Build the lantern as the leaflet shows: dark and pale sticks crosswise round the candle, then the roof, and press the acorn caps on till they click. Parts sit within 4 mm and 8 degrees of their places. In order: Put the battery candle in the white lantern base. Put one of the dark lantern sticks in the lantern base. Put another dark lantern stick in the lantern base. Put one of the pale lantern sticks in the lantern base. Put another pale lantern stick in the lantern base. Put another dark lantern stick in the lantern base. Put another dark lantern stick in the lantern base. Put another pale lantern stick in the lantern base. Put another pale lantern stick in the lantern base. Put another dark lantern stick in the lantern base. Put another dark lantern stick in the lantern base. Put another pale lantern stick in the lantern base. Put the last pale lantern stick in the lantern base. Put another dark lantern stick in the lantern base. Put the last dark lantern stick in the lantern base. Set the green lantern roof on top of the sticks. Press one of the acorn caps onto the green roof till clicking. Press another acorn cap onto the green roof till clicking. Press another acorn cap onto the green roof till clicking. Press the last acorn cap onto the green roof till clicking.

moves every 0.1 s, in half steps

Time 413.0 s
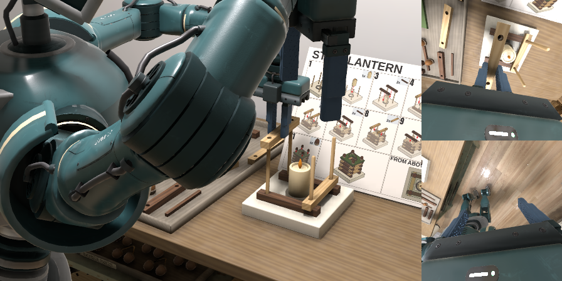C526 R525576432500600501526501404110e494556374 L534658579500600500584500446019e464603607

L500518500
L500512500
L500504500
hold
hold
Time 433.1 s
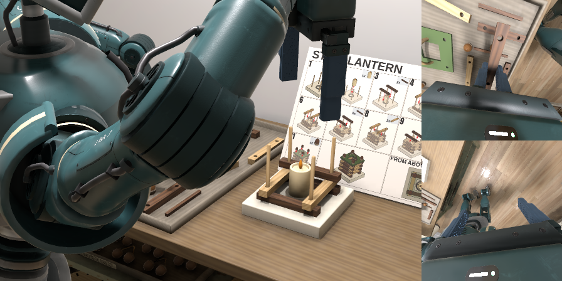C526 R525576432500600501526501404110e494556374 L464670591500600500443500418019e393595606

L593454460500498500500
L593458460
L595460460
L595464460500498498500
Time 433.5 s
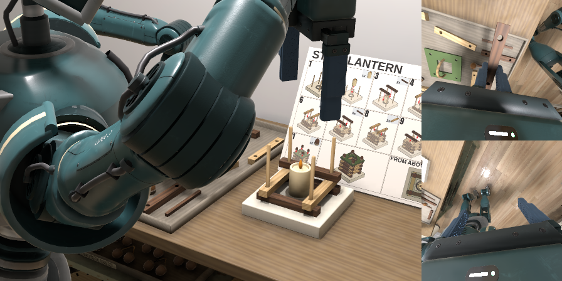C526 R525576432500600501526501404110e494556374 L484660582499600500444500417019e417601615

L595466458e618508509
L597472457e623500498
L599476457500498500500
L599484457
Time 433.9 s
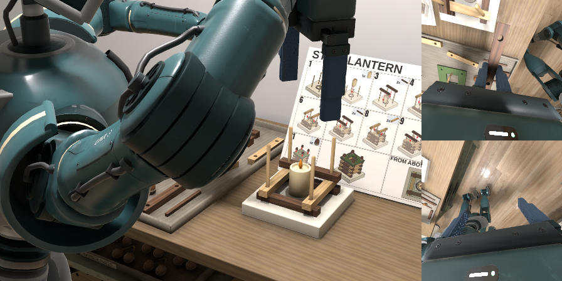C526 R525576432500600501526501404110e494556374 L505654573499600500445500416019e442603614

L601488457
L599498457
L597506457500498498500
L578514464
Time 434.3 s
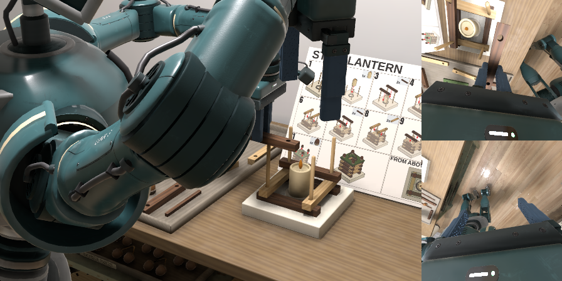C526 R525576432500600501526501404110e494556374 L526653564499600500446500416019e465604607

L555518476
L527512489
L508506499
hold
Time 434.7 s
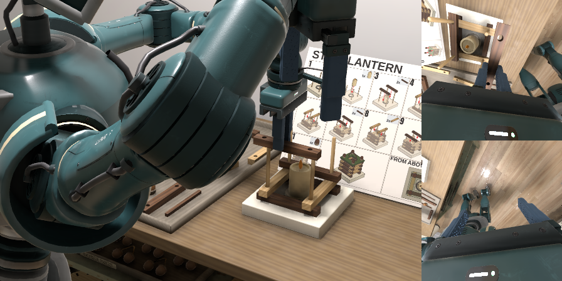C526 R525576432500600501526501404110e494556374 L534655560500600500446500416019e472605603

hold
hold
hold
L508502515
L515504528
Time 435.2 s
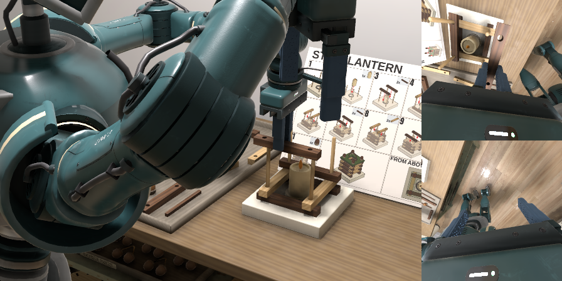C526 R525576432500600501526501404110e494556374 L534655562500600500446500416019e472605603

L513506526
L508506517
L503508508e498496502
L502512504
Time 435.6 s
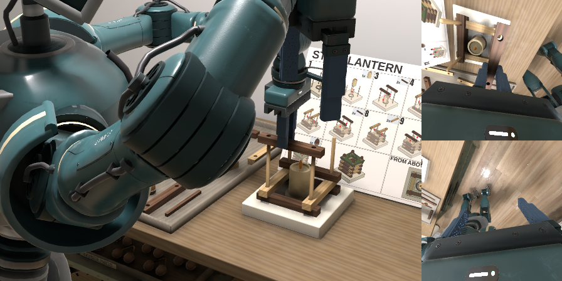C526 R525576432500600501526501404110e494556374 L536657566500600500446500416019e471605603

L502516500
L500518500
L500510500
L500504500
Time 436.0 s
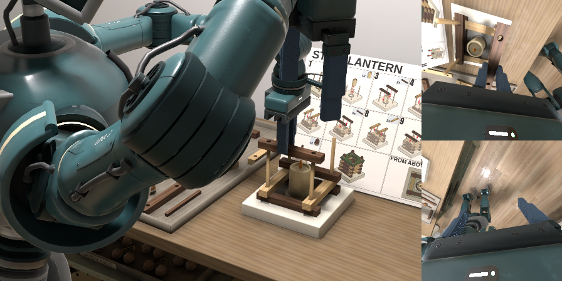C526 R525576432500600501526501404110e494556374 L537660566500600500446500416019e471606603

hold
hold
L500526500
L500554500
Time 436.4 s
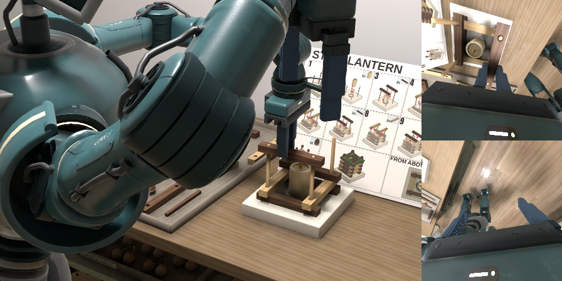C526 R525576432500600501526501404110e494556374 L537664566500600500446500416019e471607603

L498576500
L500582500
L500576500
L498558500
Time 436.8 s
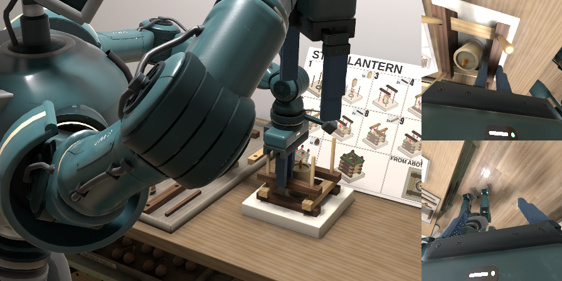C526 R525576432500600501526501404110e494556374 L537680566500600500446500416019e471614602

L498530500
hold
hold
hold
L500500500500500500514
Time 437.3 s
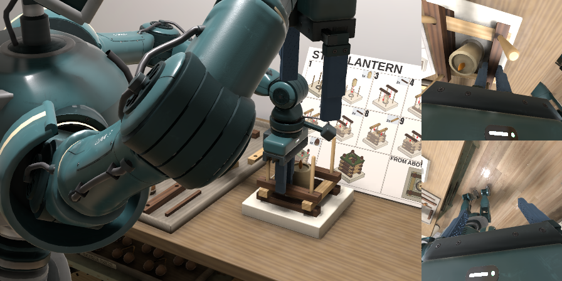C526 R525576432500600501526501404110e494556374 L537682566500600500446500416019e471616601

L500500500500500500505
hold
L500500500
L500486500e502486502
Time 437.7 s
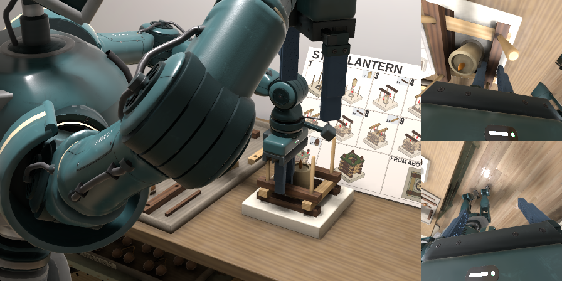C526 R525576432500600501526501404110e494556374 L536682566500600500446500416024e471616601

L500462500
L502436500
L500422500
L498414502
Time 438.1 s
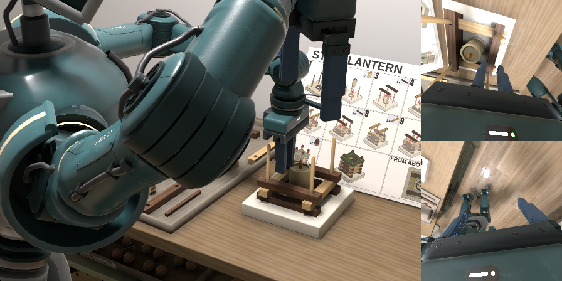C526 R525576432500600501526501404110e494556374 L536668566500600500446500416024e471611603

L496414504
L476434515500500502505
L443462538
L420490553498502500500
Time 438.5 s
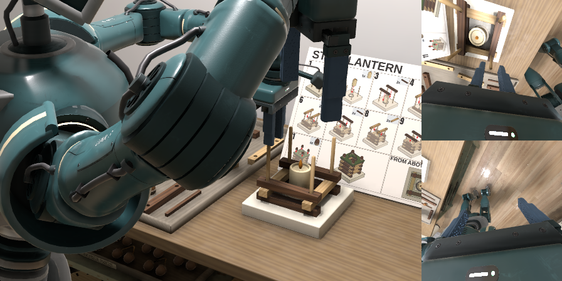C526 R526576432500600501526501404110e494556374 L531656570500600500446500416029e465605607

L411510556e401496541
L413524555e404494532
L416532553
L415536555500502502500
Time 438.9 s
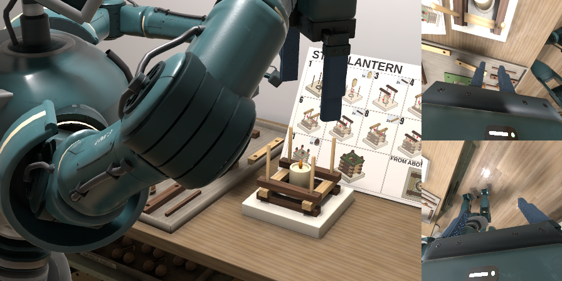C526 R525576432500600501526501404110e494556374 L510661583500600499445500416029e444605614

L415538555
L418538553
L418540553502502500500
L418540553
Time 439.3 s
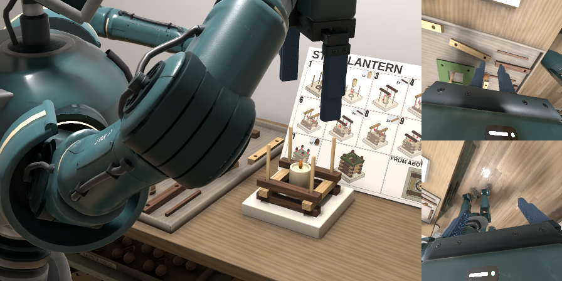C526 R525576432500600501526501404110e494556374 L492670595500600500444500417029e423603615

L416542553500502500500
L418542551
L418542553
L418540553500502502500
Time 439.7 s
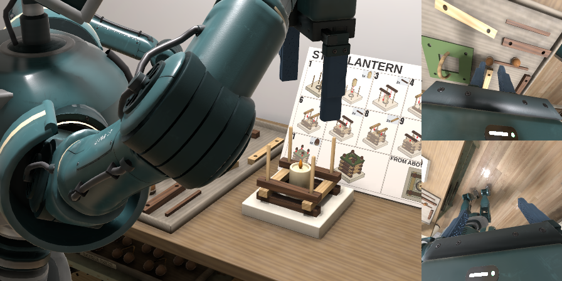C526 R525576432500600501526501404110e494556374 L474679606500600500443500418029e405598612

L418540553e440482477
L418538553
L418534553
L424530548500502500500
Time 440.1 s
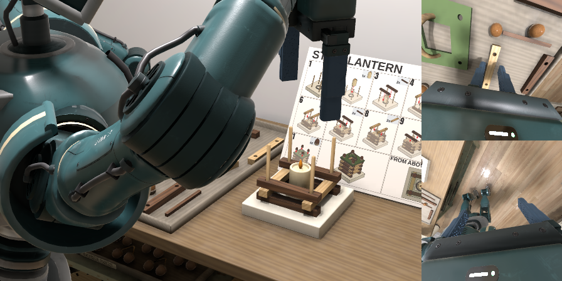C526 R525576432500600501526501404110e494556374 L456687618500600500443500418029e394594607

L441520538
L463512524
L485504510
hold
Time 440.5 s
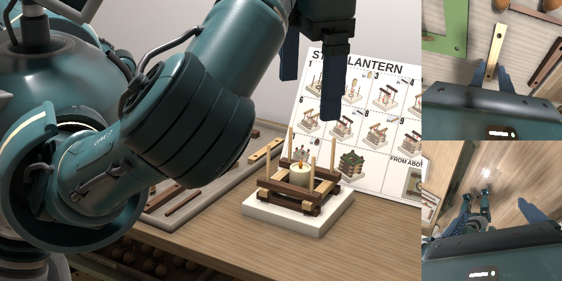C526 R525576432500600501526501404110e494556374 L450690622500600500442500419029e390592604

hold
L500514498
L502528498
L502534498
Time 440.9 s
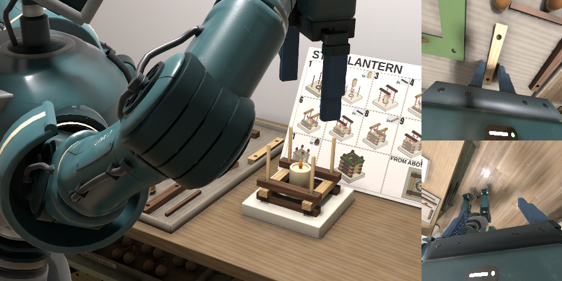C526 R525576432500600501526501404110e494556374 L450693622500600500442500419029e392593605

L500528500
L498516500
L500504500
hold
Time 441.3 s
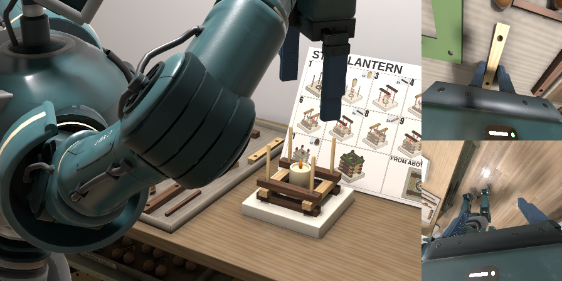C526 R525576432500600501526501404110e494556374 L450696622500600500442500419029e394594607

L500500500500500500471
L500500500
hold
hold
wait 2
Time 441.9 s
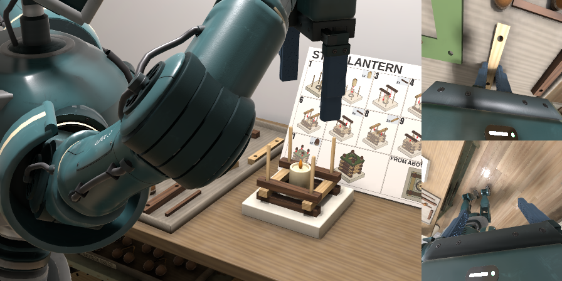C526 R525576432500600501526501404110e494556374 L450696622500600500442500419019e394594607

L504474496500504500500
L515446494500508500500e477496487
L536430484500520500500
L559426474500532500500
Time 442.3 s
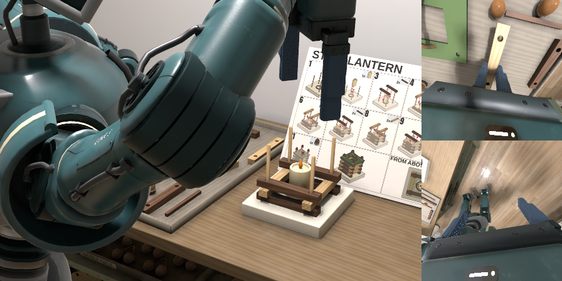C526 R525576432500600501526501404110e494556374 L453687620500600500436500423019e391593605

L574430466500536502500
L581436463500538500500
L583444461498538500500
L585448461498538500500
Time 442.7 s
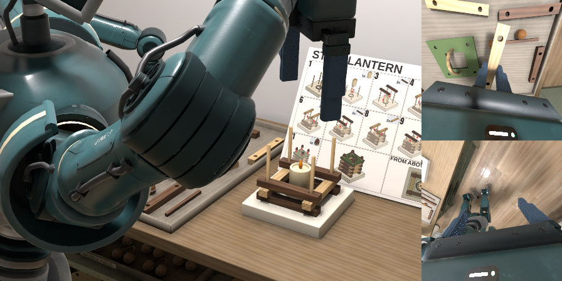C526 R525576432500600501526501404110e494556374 L470673612500600500417500444019e398596609

L589450460500538500500
L589454460500536500500
L589460460500536500500
L591462458500538500500
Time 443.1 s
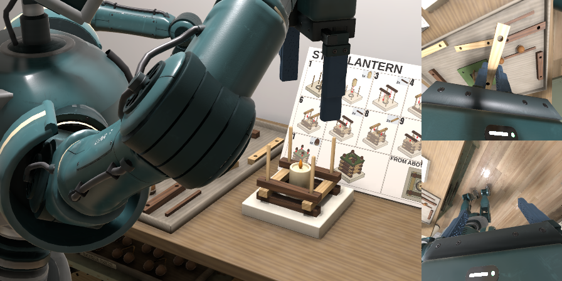C526 R525576432500600501526501404110e494556374 L489663604500600500405500469019e415601614

L593464456500538500500
L593468456498538500500e602508505
L595472456498538498500e605506496
L595474456500536498500e602508489
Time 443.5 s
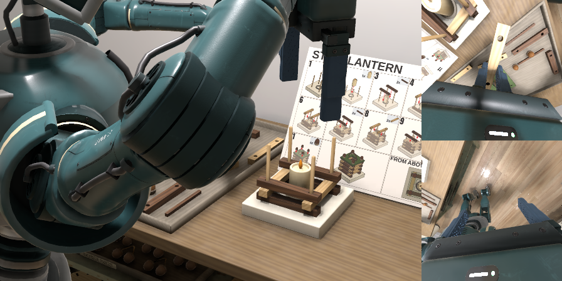C526 R525576432500600501526501404110e494556374 L506656595499600500400499494019e437604615

L594480454500536500500e603506481
L598484455500538500500e604500473
L598490455500538498500
L598496455500538498500
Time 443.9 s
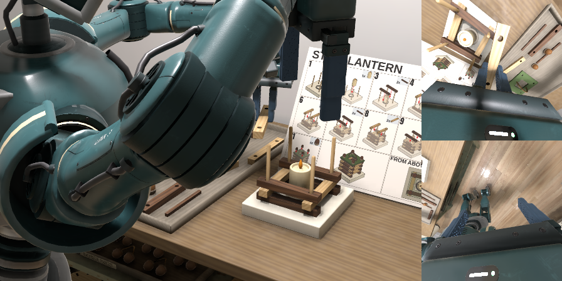C526 R525576432500600501526501404110e494556374 L530652584499600500403499525019e459604609

L595504456500536498500
L593512456500536498500
L576516464500530498500
L555516476500522498500
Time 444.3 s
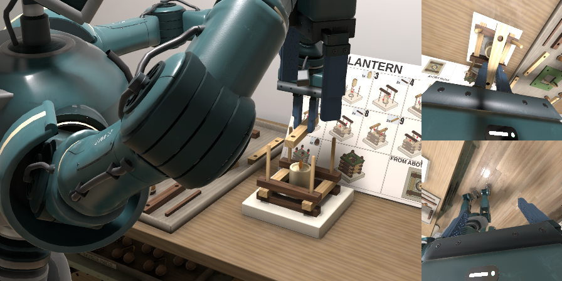C526 R525576432500600501526501404110e494556374 L547653576499600500412500547019e478605599

L527512489500512498500
L508506497
L500500500500500500500
hold
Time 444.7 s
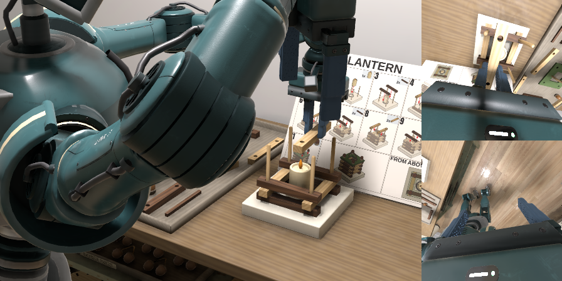C526 R525576432500600501526501404110e494556374 L552655573500600500416500554019e481606596

hold
L517504492
L532506483
L530506483
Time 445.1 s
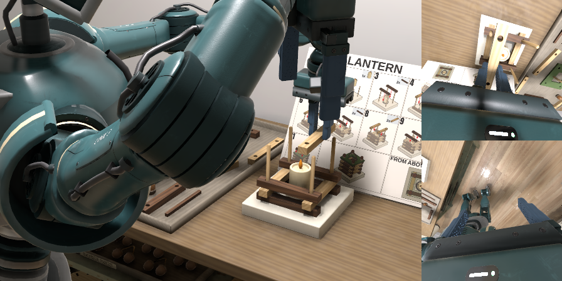C526 R525576432500600501526501404110e494556374 L555656572500600500416500554019e484606593

L517506490
L508508497
L502514498
L500518500
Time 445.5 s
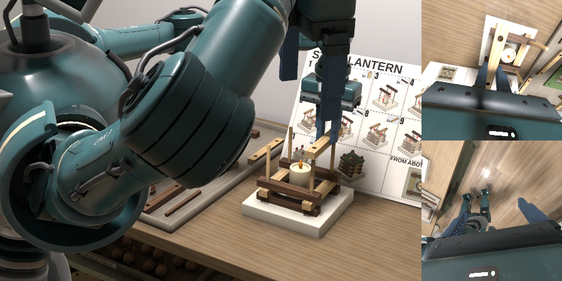C526 R525576432500600501526501404110e494556374 L558657570500600500416500554019e486607591

L500518500
L500512500
hold
hold
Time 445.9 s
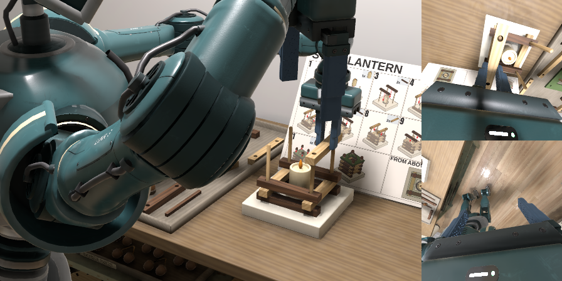C526 R525576432500600501526501404110e494556374 L558660570500600500416500554019e486608591

hold
L500520500
L500542500
L500564502e496524498
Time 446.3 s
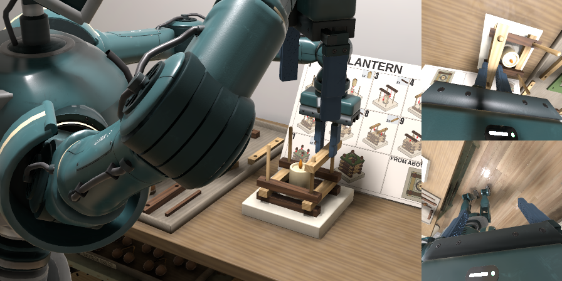C526 R525576432500600501526501404110e494556374 L558666570500600500416500554019e486610591

L500572500e498524496
L500564500
L500546500
L500522500
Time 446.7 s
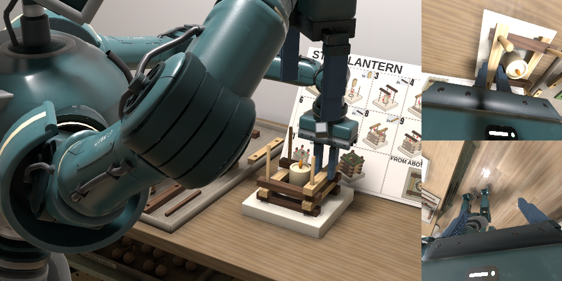C526 R525576432500600501526501404110e494556374 L558678570500600500416500554019e486615589

hold
hold
hold
L500502500500500500515
L500504500500500500510
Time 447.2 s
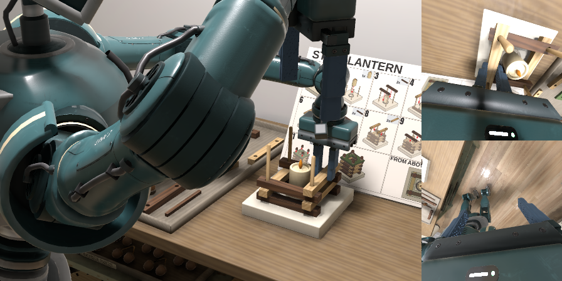C526 R525576432500600501526501404110e494556374 L558678570500600500416500554023e486615589

L500502500
hold
L500484500
L500458500
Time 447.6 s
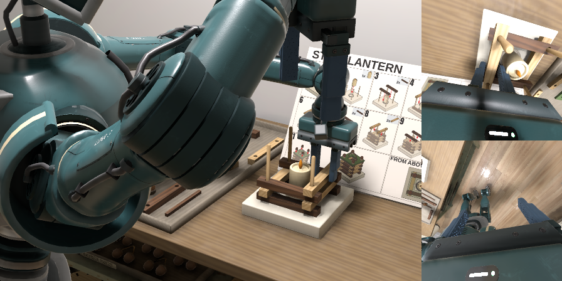C526 R525576432500600501526501404110e494556374 L558677570500600500416500554029e485615590

L502432500
L500416500
L489414507
L473418521500504502500
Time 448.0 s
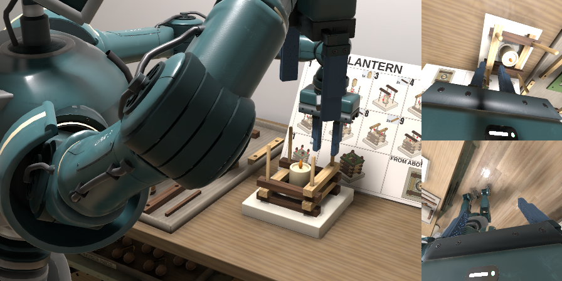C526 R525576432500600501526501404110e494556374 L557661571500600500416500554029e485609592

L451438539500506502500e455470543
L430462555498508500500e431482559
L414486563498508500500e416490563
L410508564500508502500
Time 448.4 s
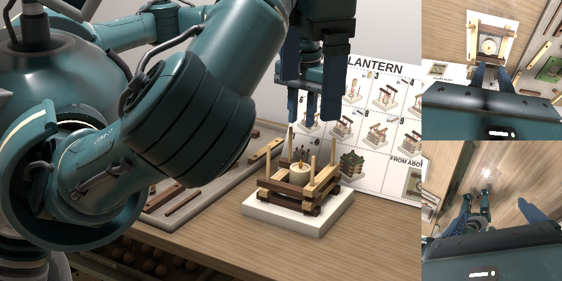C526 R525576432500600501526501404110e494556374 L543652581501600500419501558029e471604603

L414524565500510502500
L416536563500510502500
L419548561500508502500
L423556556500508500500
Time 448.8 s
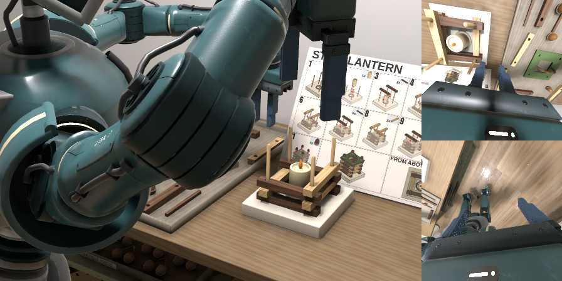C526 R525576432500600501526501404110e494556374 L525659595500600500423500564029e452606612

L426566554500510500500
L432574549500510500500
L441582544500508502500
L447588540500508502500
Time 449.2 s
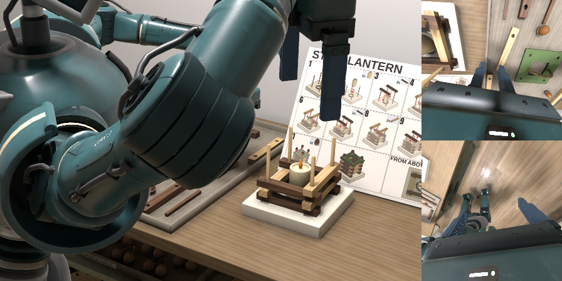C526 R525576432500600501526501404110e494556374 L511675606500600500427500569029e437608615

L456582533500508500500
L467566523500506500500
L482542514500504500500
L491518507
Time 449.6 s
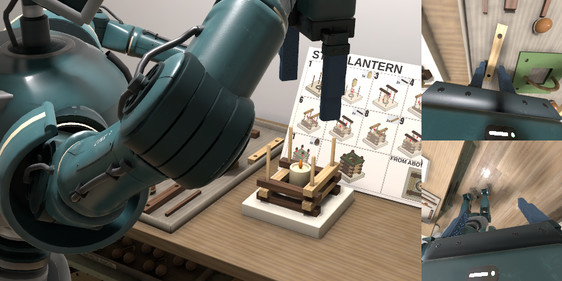C526 R525576432500600501526501404110e494556374 L504689611500600500431500572029e433611615

L498504502
hold
hold
L500514496500502500500
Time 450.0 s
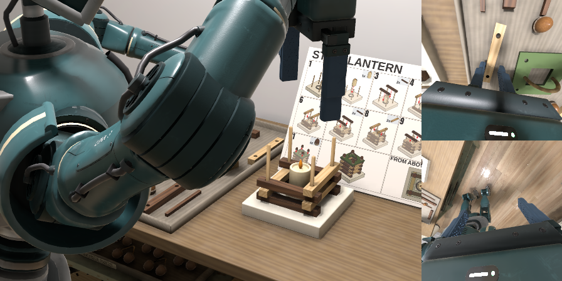C526 R525576432500600501526501404110e494556374 L503690611500600500431500572029e432611615

L501528494
L500532496
L500526500e508502499
L500516500
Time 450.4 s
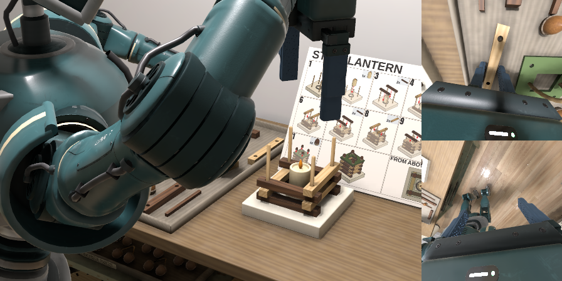C526 R525576432500600501526501404110e494556374 L503696611499600500431500573029e434612615

hold
hold
L500500500500500500471
hold
